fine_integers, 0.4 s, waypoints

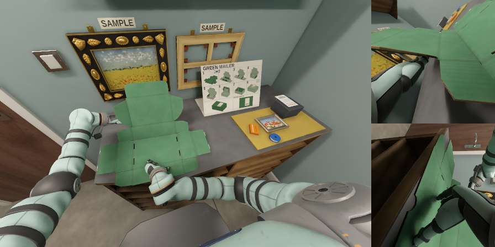R 373 7 10, 54 -40 -74, 60 80 1, 60, tips 11 -9 104, 9 91 102, 5 36 62. L 626 119 47, 19 -30 -93, -21 92 -34, 23, tips 43 -88 63, 23 -120 81, 4 -129 86. Base. Head -18 44. Camera 107 -25 564, 63 -22 -74, -31 -95 2
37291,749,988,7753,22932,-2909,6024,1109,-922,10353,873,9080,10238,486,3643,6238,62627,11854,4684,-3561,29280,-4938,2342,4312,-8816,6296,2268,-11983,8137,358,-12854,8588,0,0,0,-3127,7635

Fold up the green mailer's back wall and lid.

37433,606,122,7863,23003,-3033,4601,3062,-625,10350,1812,8560,10549,484,3642,6228,57416,11618,3505,237,29808,-4742,2431,4804,-8724,6186,2265,-12085,8101,351,-12770,8669,-4,2,0,-3124,7635
